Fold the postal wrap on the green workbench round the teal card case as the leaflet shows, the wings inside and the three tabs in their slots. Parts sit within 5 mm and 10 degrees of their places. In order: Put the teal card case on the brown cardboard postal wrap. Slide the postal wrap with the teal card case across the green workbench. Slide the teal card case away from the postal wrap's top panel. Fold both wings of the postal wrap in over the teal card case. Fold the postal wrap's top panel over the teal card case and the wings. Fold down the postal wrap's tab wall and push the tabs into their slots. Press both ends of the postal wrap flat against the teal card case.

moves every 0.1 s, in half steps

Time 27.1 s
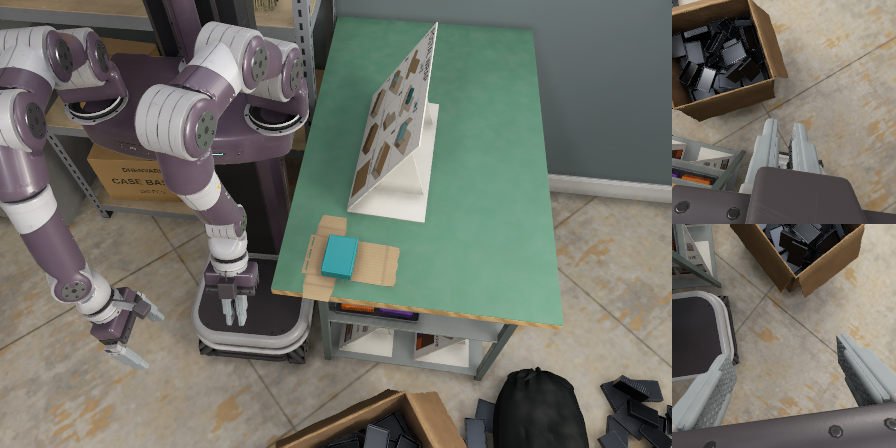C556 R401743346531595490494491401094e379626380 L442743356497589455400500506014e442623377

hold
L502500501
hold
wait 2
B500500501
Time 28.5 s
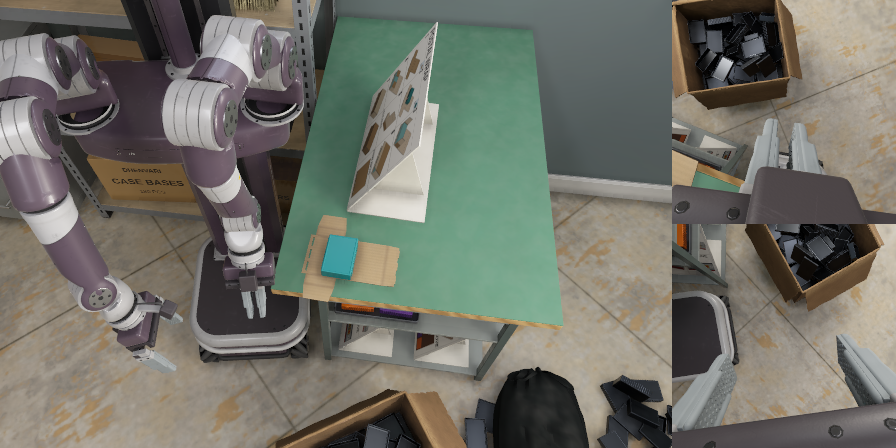C556 R414743345532595495510491401094e387625375 L453743360504589455401500490014e449623382

R499498502 B501484562
B501483568
B502482572
B502480576
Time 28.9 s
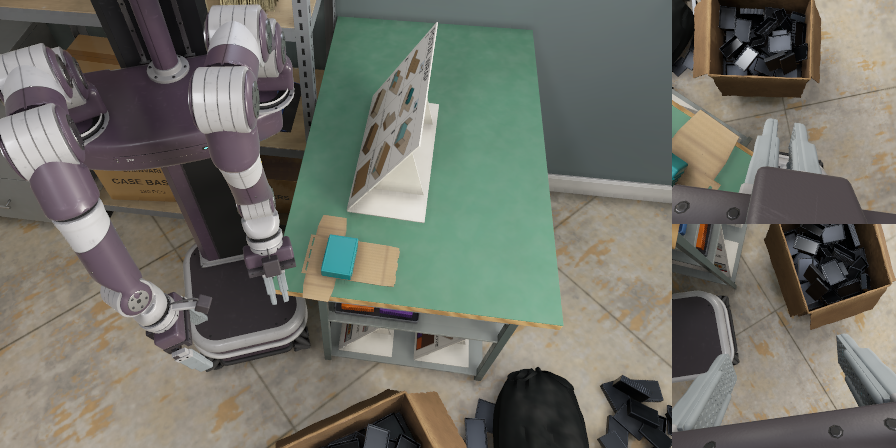C556 R430743346532595501529491405094e397625370 L465743369513589457404500471014e457623389

B502480579
B502479582
B503478584
B503478585
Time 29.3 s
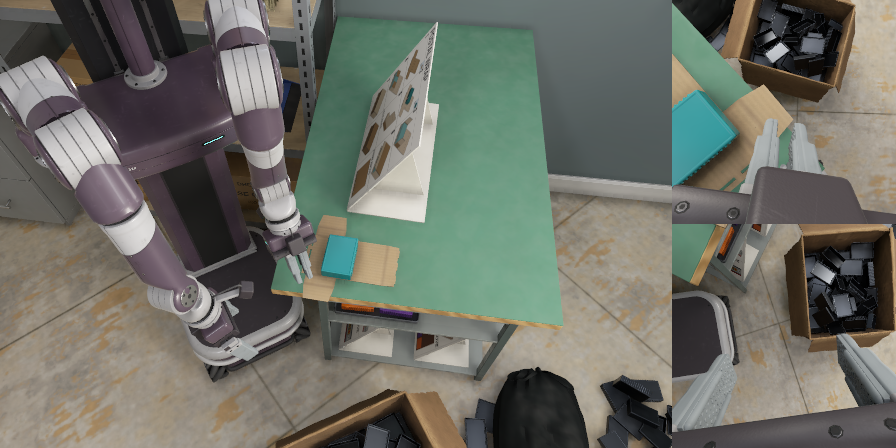C556 R448743351531595509551491414094e411625367 L477743382523589461414500449014e465623400

B502478586
B502479585
B502479585
B502479584
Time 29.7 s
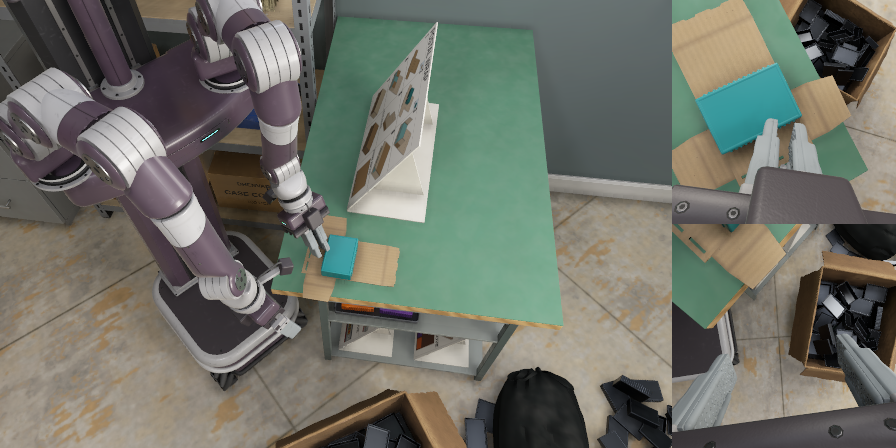C556 R464743360528595515569491428094e426625368 L485743397531589467427500431014e470623413

B502479582
B502479578
B502480575
B502482571
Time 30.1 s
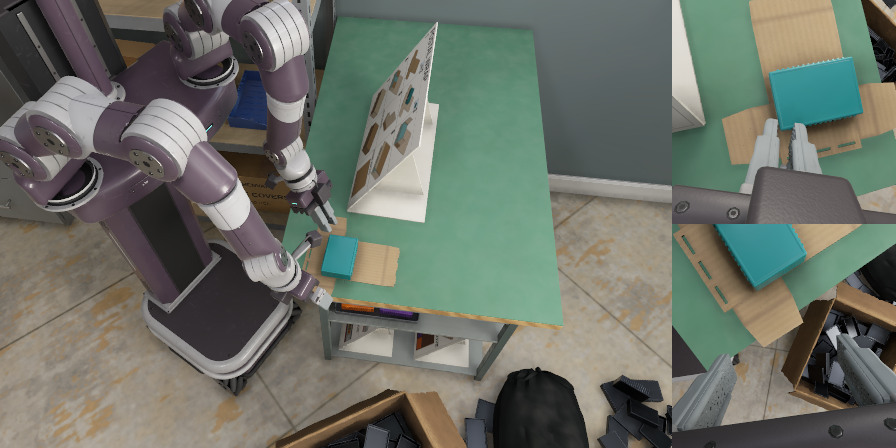C556 R479743375523595522585491448094e439625372 L490743416539589476448500414014e471623426

B502484566
B502484561
B501486555
B501487549
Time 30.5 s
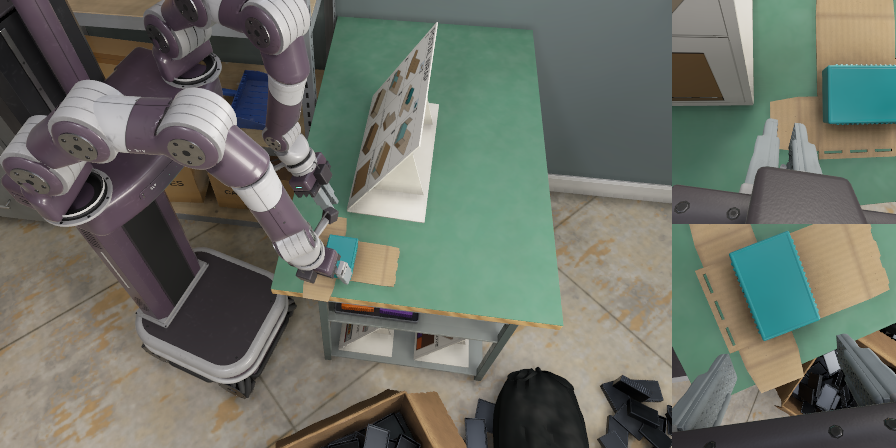C556 R488743387519595526593491465094e448625377 L491743429542589484465500406014e470623436

B501489542
B501491535
B500493528
B500495521
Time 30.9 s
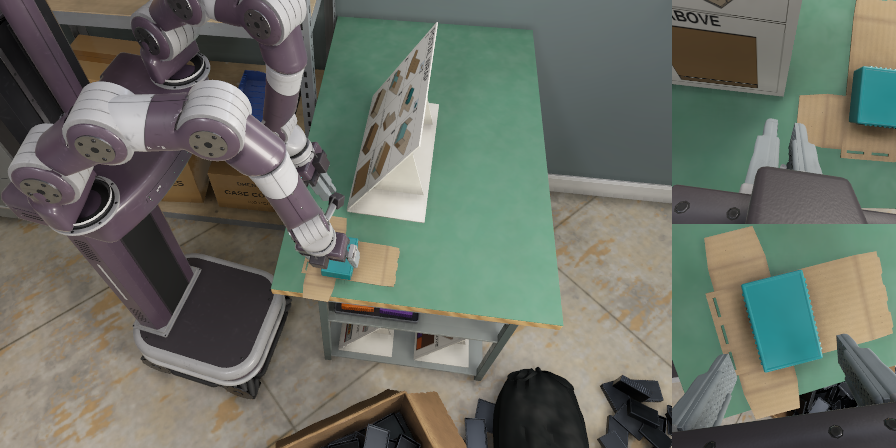C556 R491743394516595528596491474094e453625380 L490743437544589488474500403014e469623441

B500497513
hold
hold
hold
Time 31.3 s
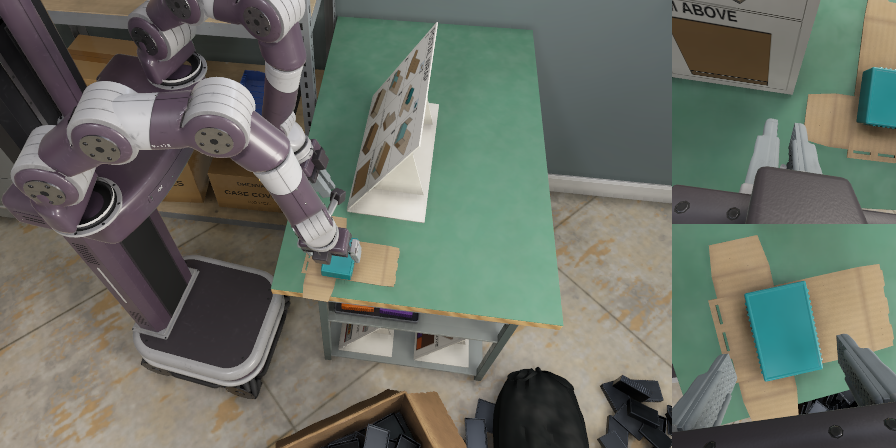C556 R492743397515595528597491477094e454625381 L489743439544589490477500403014e468623443

R505522513500498500492
R512546524500494500500
R512556524500494500500
R508548518498494499500
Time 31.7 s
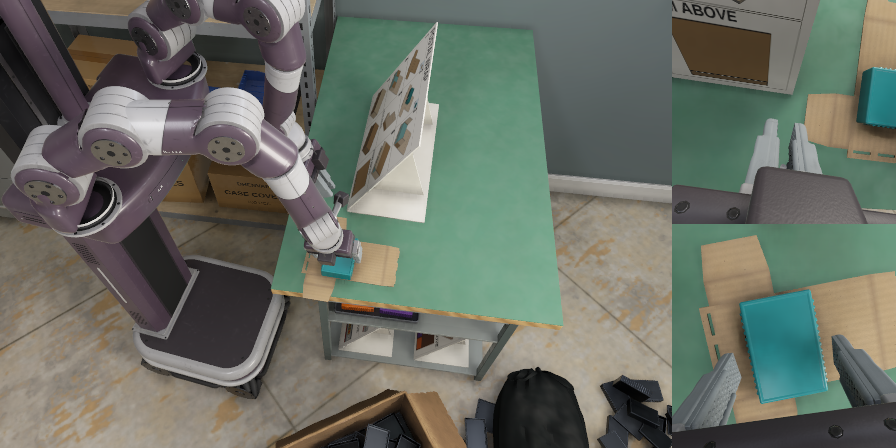C556 R494751400514595529598492480086e457633384 L489743439544589490477500403014e468623442

R503528510
hold
R500498500501500498500
R500498500501500498473
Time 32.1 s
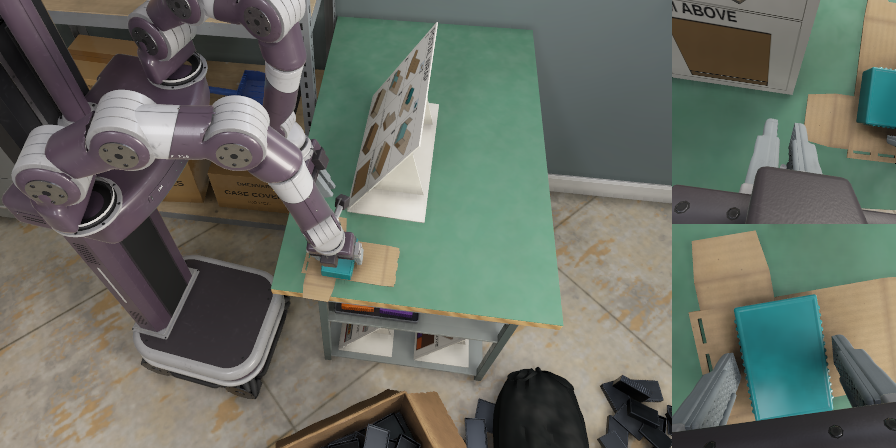C556 R494755401514595528598491482086e458637385 L489743439544589490477500403014e468623442

hold
hold
hold
R497498501
R497494501
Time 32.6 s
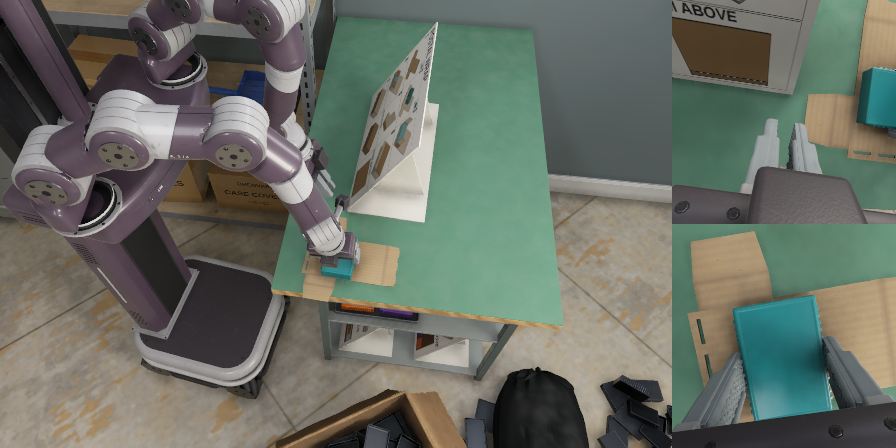C556 R494755402514595529598491482070e458637385 L489743439544589490477500403014e468623442

R495488502
R481488505
R464490509
R457496510
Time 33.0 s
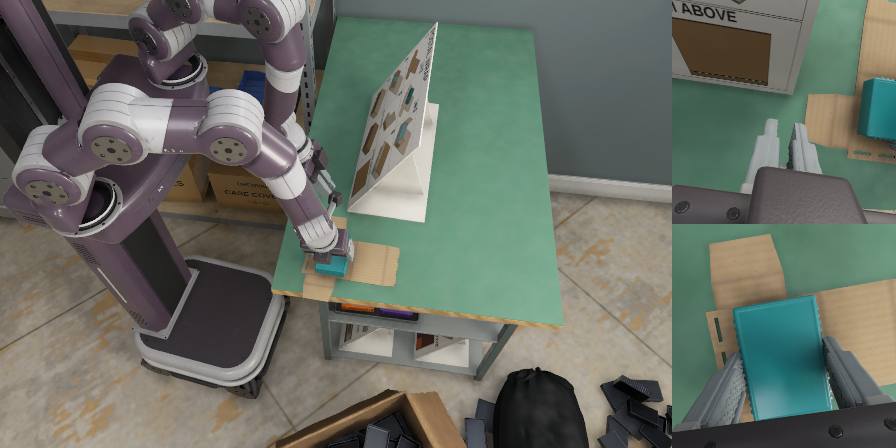C556 R490753403515595529598491482070e456634385 L490743439544589490477500403014e468623442

R459504509
R476508505
R490508503501498503514
R497506501
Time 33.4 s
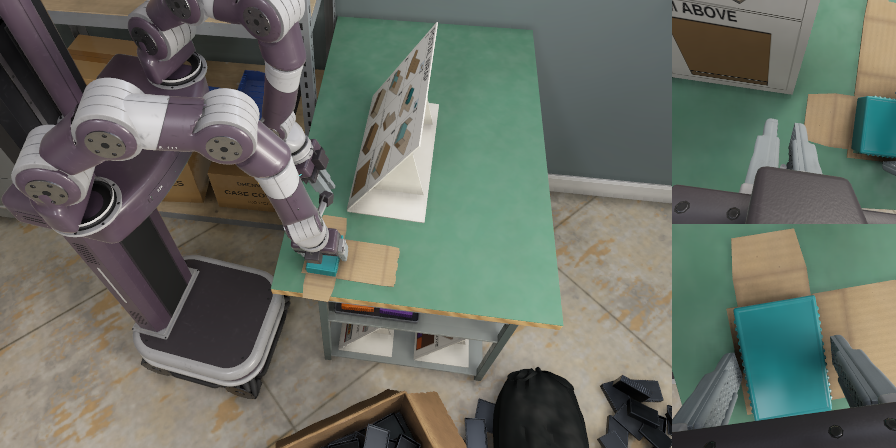C556 R486755404513595529598492483084e455635386 L489743439544589490477500403014e468623443

R498502499500500500500
hold
R498494499
R496484494498502499500
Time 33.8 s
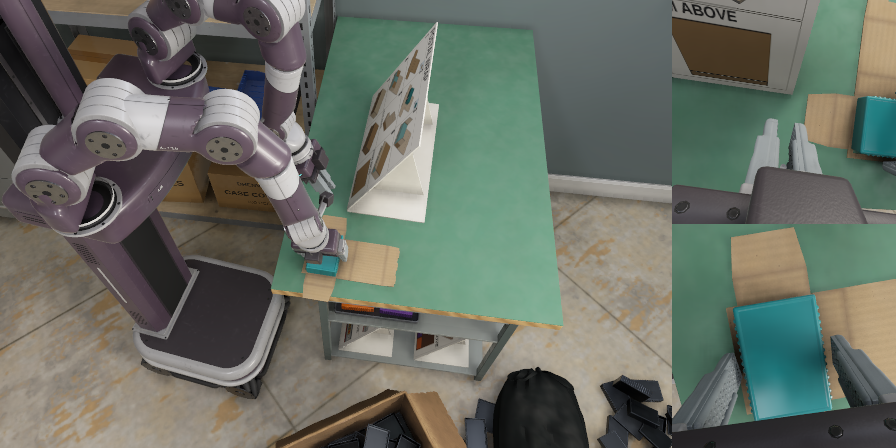C556 R486754403514595529598491482084e455635386 L489743439544589490477500403014e468623442

R495472487496504500500
R492462471490512504500
R489460452482520508460
R486474434477524510460
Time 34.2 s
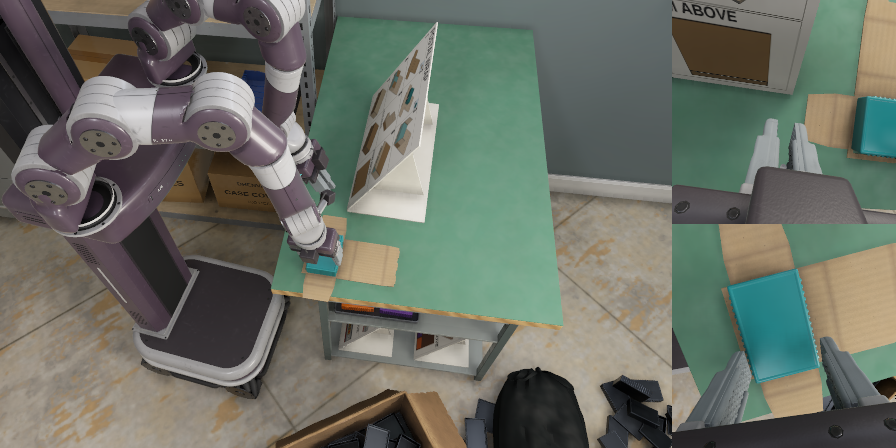C556 R485747396513597518596492473050e454627385 L489743439544589490477500403014e468623442

R483492421477524510460
R483504426481520509460 L501506498
R484506439484516507474 L503512497503498499500
R484506448484514507500 L503516497
